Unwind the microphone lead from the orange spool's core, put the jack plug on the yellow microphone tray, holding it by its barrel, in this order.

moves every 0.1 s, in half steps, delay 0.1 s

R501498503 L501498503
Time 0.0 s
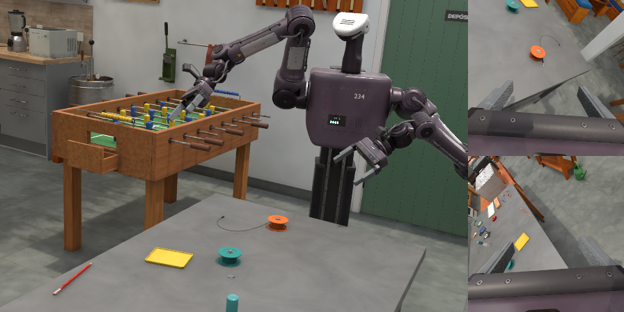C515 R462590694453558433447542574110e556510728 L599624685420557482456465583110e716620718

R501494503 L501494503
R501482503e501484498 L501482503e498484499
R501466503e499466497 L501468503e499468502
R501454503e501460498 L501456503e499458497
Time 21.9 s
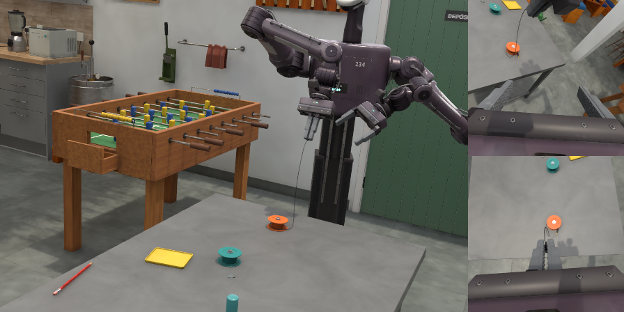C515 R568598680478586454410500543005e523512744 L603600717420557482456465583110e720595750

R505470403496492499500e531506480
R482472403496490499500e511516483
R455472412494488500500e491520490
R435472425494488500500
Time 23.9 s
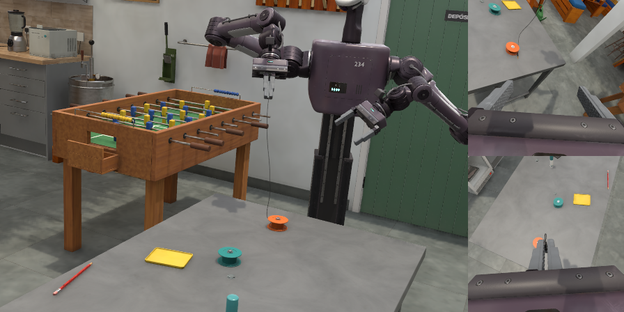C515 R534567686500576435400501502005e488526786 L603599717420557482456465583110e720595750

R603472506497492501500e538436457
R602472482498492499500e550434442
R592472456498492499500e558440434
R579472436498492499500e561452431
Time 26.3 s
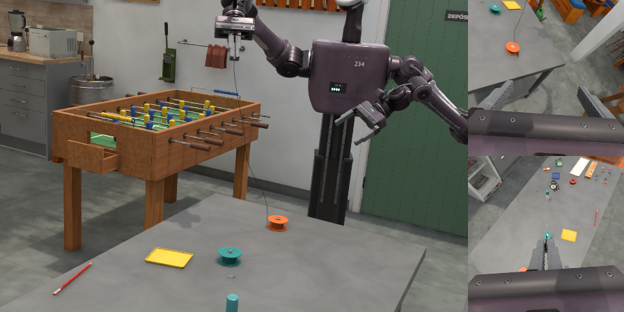C515 R502536644506574433400500490005e508508762 L603599717420557482456465583110e720595751

hold
hold
hold
hold
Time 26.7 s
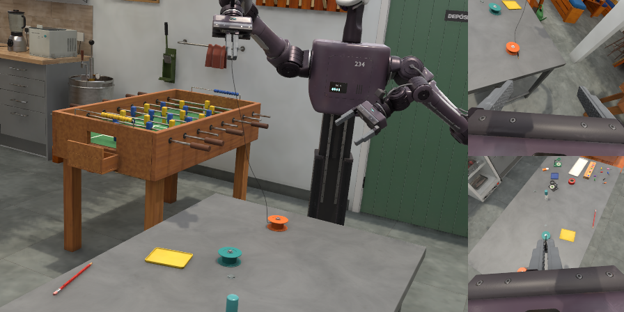C515 R502535644506574433400500490005e508508762 L603600717420557482456465583110e720595751

hold
hold
B501500500
B506499500
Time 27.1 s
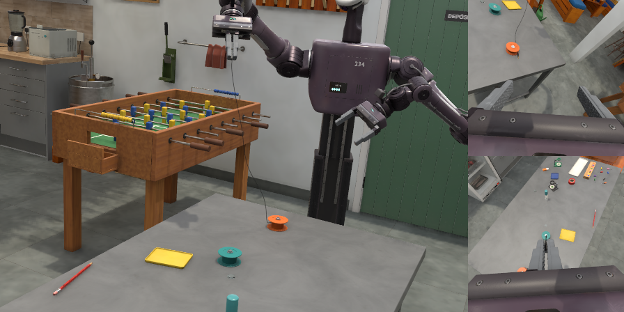C515 R501535644506574433400500490005e508508762 L603599717420557482456465583110e720595751

B515499500
B524498500
B531497500
B537497500
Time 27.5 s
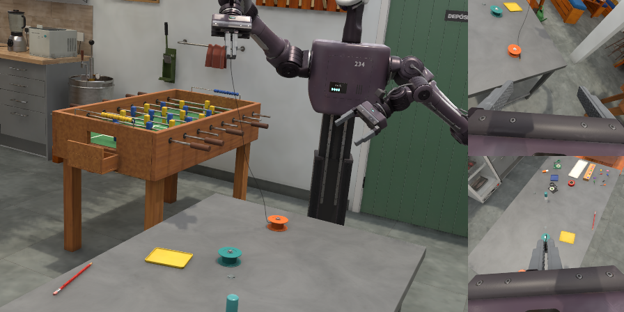C515 R501535639506574433400500490005e507508755 L602599712420557482456465583110e718595744

B542496500
R502494507 B545496500
B546496500
B545496500
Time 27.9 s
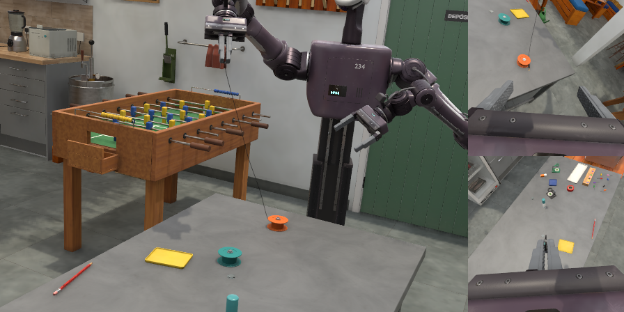C515 R497536620506574433400500490005e503508738 L598600693420557482456465583110e715595727

B542496500
B539497500
B534497500
B526498500
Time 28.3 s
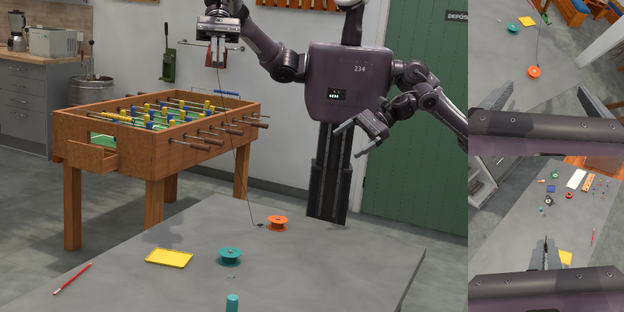C515 R492536601506574433400500490005e499508719 L594600674420557482456465583110e711595708

B518499500
B510499500
R505494508498500499500
hold
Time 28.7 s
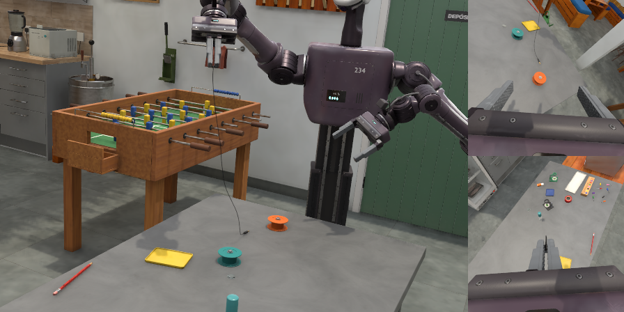C515 R491535592506574433400500490005e497508711 L592600665420557482456465583110e709595700

hold
hold
hold
hold
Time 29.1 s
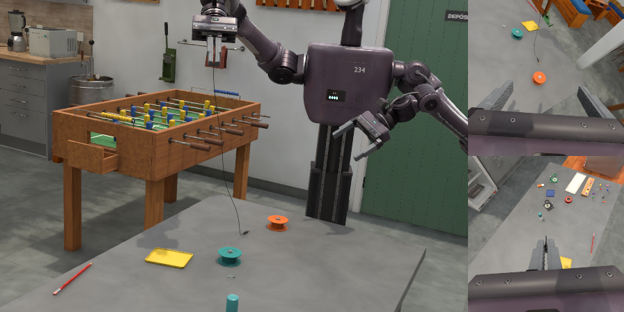C515 R491535593506574433400500490005e497508711 L592599666420557482456465583110e709595700

hold
hold
hold
hold
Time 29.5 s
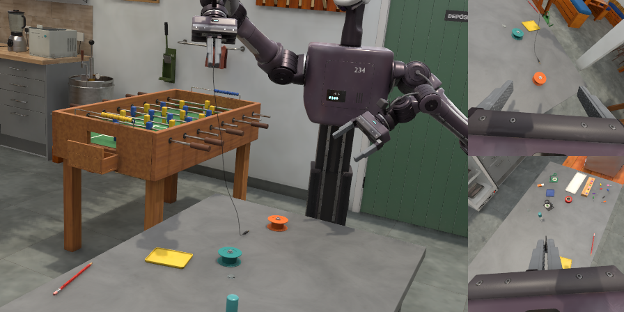C515 R491535592506574433400500490005e497508711 L592600666420557482456465583110e709595699

hold
hold
hold
hold
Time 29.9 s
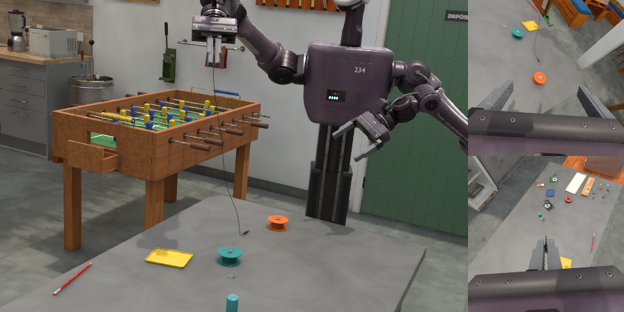C515 R491535592506574433400500490005e497508711 L592600666420557482456465583110e709595699

hold
hold
hold
hold
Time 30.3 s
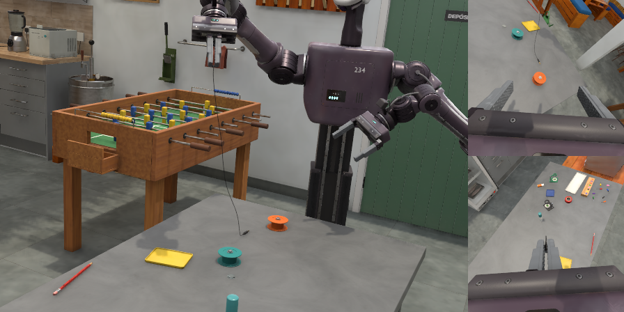C515 R491535593506574433400500490005e497508711 L592599666420557482456465583110e709595699

hold
hold
R504512519500500500490
R504526534
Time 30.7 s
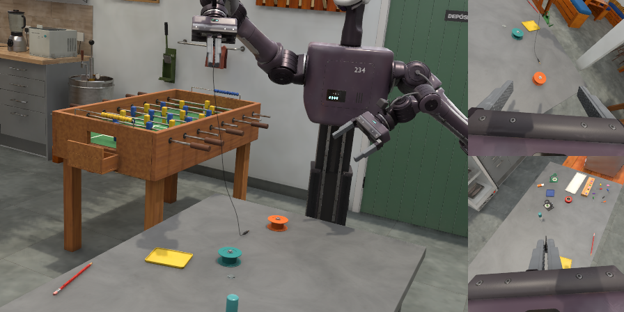C515 R491536593506574433400500490005e497508711 L592600666420557482456465583110e709595699

R503542553500502500500
R502560565503506499500
R503570570503508499500
R504576568504510500500
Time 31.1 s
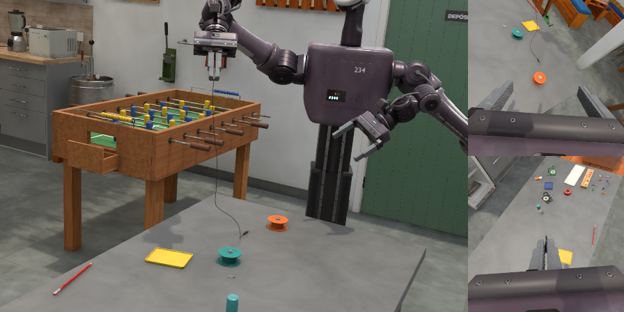C515 R491547605504574433400500494004e487514721 L592599666420557482456465583110e709595699

R505580564504512500500
R505584558507514498500
R503588553507516498500
R502590550507516498500
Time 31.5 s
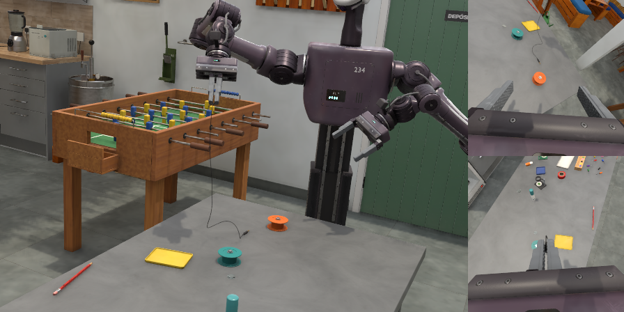C515 R492565618498577436400501504004e478526732 L592599666420557482456465583110e709595699

R502592546507518498500
R503594542507520498500
R503596536507520498500
R500596532509518499500
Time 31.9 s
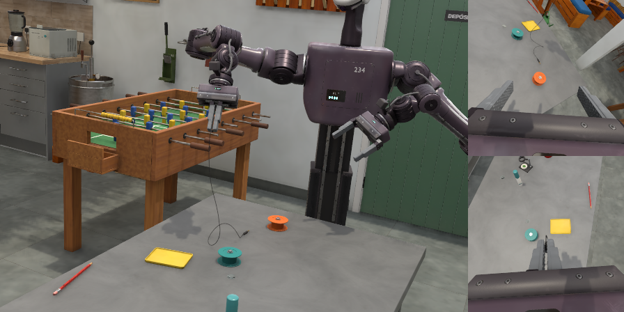C515 R491587627490580441402502518004e474535738 L592599666420557482456465583110e709595699

R502596529507518498500e497528492
R501598524507520498500e498528484
R500600522506518500500e500518483
R502598518504516500500e502514479
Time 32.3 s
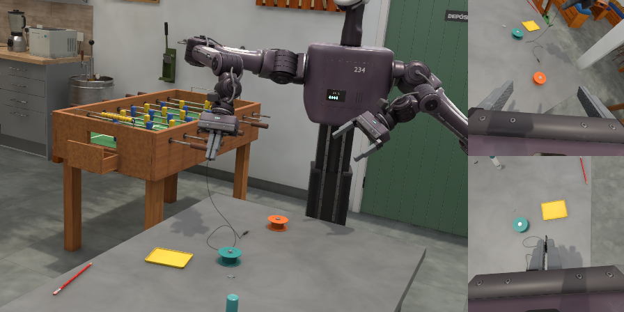C515 R491609633483584448406501533004e473541737 L592599666420557482456465583110e709595699

R502598516504516500500e503520471
R501600515504514500500e505516465
R502598511503510499500e505518465
R501596509503508499500e506528468
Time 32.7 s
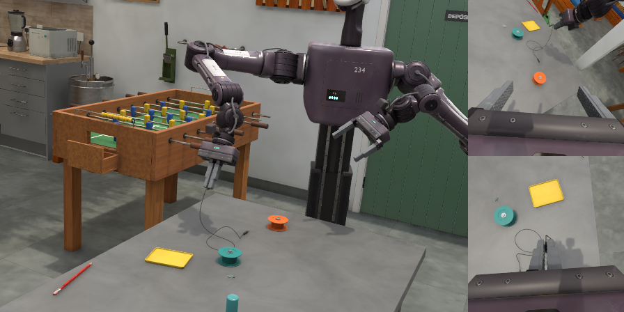C515 R491632636478586454410500543004e474545731 L592600666420557482456465583110e709595699

R503596510503506499500e508526462
R502592507e508522462
R503576503e508532475
R502562505500500500500
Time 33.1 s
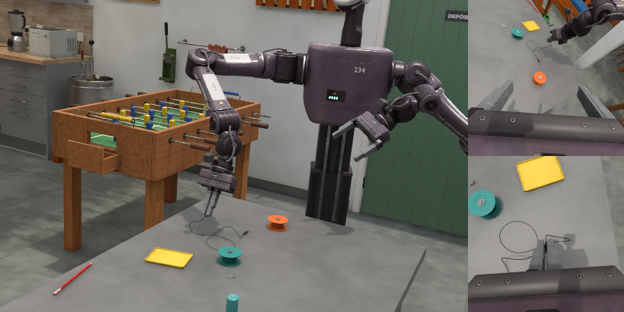C515 R491654637476587456412500547004e476550724 L592599666420557482456465583110e709595699

R500546504
R501530503
R504524501
R502520501500500500520
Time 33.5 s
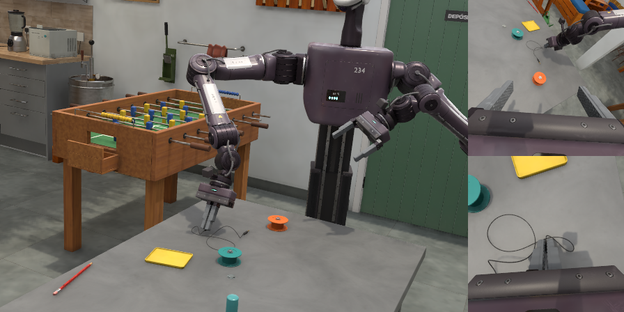C515 R491663637476587456412500547004e477555721 L592599666420557482456465583110e709595699

R501510503
hold
hold
hold
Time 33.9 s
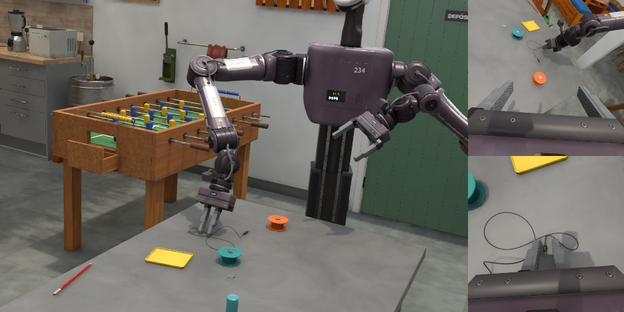C515 R491666637476587456412500547024e478557719 L592599666420557482456465583110e709595699

hold
hold
hold
hold
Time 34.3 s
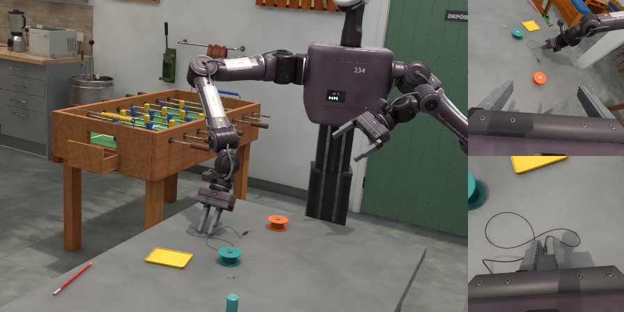C515 R491666637476587456412500547024e478557720 L592599666420557482456465583110e709595699

hold
hold
hold
hold
